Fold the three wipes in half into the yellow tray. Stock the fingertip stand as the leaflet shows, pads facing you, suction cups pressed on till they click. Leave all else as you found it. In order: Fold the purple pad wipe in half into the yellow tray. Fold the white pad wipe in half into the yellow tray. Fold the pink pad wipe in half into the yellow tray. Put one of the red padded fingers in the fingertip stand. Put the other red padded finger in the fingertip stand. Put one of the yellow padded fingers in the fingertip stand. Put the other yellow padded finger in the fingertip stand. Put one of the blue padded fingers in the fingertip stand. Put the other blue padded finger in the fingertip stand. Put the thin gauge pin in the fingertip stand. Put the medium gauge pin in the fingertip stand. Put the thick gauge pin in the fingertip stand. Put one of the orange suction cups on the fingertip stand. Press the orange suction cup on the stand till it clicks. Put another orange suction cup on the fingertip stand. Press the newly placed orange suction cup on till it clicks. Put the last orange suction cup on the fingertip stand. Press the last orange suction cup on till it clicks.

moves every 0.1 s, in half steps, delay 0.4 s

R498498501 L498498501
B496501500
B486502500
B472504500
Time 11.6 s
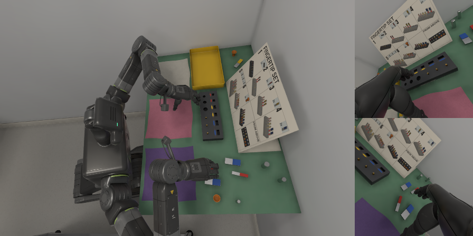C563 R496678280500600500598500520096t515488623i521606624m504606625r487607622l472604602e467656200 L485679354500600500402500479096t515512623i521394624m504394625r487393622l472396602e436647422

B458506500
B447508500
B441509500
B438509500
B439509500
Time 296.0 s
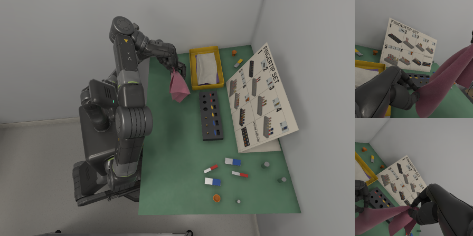C563 R477630368523593471597480513000t515542624i516557625m507545563r490543556l478541551e450611303 L477673385502547412400500498002t516465623i516440625m506457566r490459558l478459553e392696454

Lr500500502l500500502
Lr500500502
Ll501500501
Ll501501501
hold
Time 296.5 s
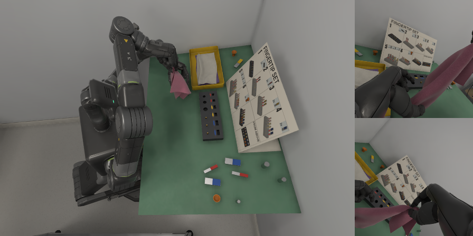C563 R477630368523593471597480513000t515542624i516557625m507545563r490543556l478541551e450611303 L477673385502547412400500498041t516492624i515414626m506457574r490460564l478460558e392696454

hold
hold
L498494504
L500492512
L500488519
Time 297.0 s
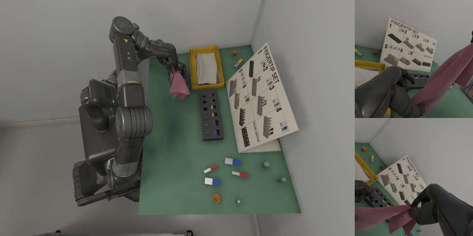C563 R477630368523593471597480513000t515542624i516557625m507545563r490543556l478541551e450611303 L477673385502547412400500498042t516492624i515414626m506457574r490460566l479461560e392696454

L502488522
L500488523
L502488522
L501488521
L501488521
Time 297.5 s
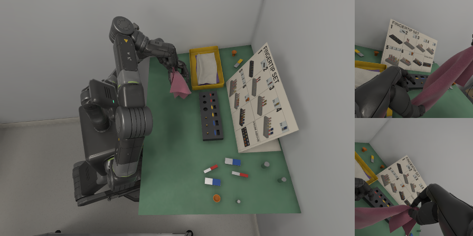C563 R477630368523593471597480513000t515542624i516557625m507545563r490543556l478541551e450611303 L477672387502547412400500498042t516492624i515414626m506457574r490460566l479461560e392695454

L501488518
L499490514
L500492512
L499494510
L501494509
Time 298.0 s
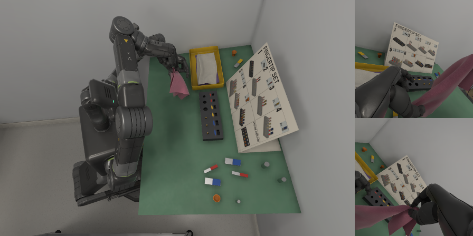C563 R477630368523593471597480513000t515542624i516557625m507545563r490543556l478541551e450611303 L478670393502547412400500498042t516492624i515414626m506457574r490460566l479461560e392695454

L501494506
hold
L499496498
hold
hold
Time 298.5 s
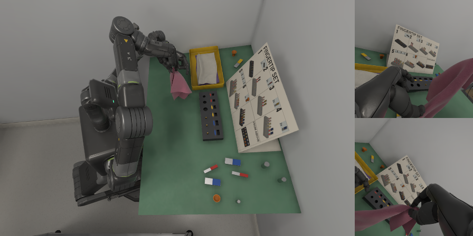C563 R477630368523593471597480513000t515542624i516557625m507545563r490543556l478541551e450611303 L478669397502547412400500498042t516492624i515414626m506457574r490460566l479461560e392694454

hold
hold
hold
hold
hold
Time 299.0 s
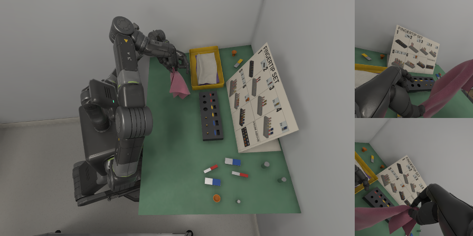C563 R477630368523593471597480513000t515542624i516557625m507545563r490543556l478541551e450611303 L478668397502547412400500498042t516492624i515414626m506457574r490460566l479461560e392694454

hold
hold
hold
hold
hold
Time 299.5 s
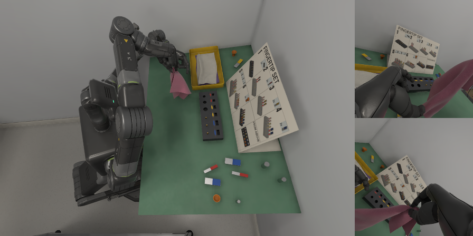C563 R477630368523593471597480513000t515542624i516557625m507545563r490543556l478541551e450611303 L478668397502547412400500498042t516492624i515414626m506457574r490460566l479461560e392694454

R498498492500492500500 L502496499500502500500t500502500i500498500
R496498489501484502500 L505496501498504501500
R495498484501476502500 L511494503498506501500
R494498482501472502500 L511494503497508499500e520496495
R493498481501468502500 L513492506497508499500
R492498479501466502500 L514492508497508499500
R492498479501466502500 L516494507498510501500
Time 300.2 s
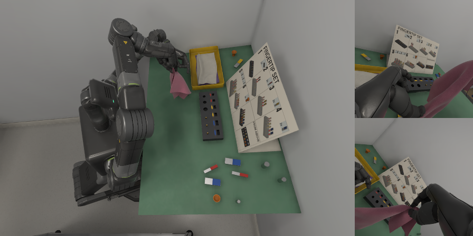C563 R476630368524593473596481520000t515542624i516557625m507545563r490543556l478541551e452611300 L479668398500546411400500500044t515494624i515412626m506457574r490460566l479461560e393694454

R494498478501466502500 L516494507498510501500
R492498479502464503500e527508451 L515492505496510500500
R492500479500464504500 L515492505496510500500
R492500479501464502500 L515492505497510499500
R494500478501464502500 L515492502498510501500
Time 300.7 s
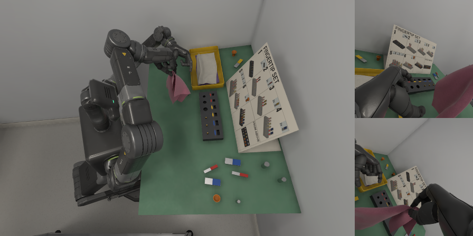C563 R475630364530594481587481545000t515542624i516557625m507545563r490543556l478541551e458611289 L482667400493545411400500507044t515494624i515412626m506457574r490460566l479461560e398694452

R494500478501464502500 L516492500497508499500
R492500479502464503500 L515494498496510500500
R491500482501466502500 L515494498496510500500
R491500482501466502500 L513492495497510502500
R493502481499464503500 L514492492497510502500
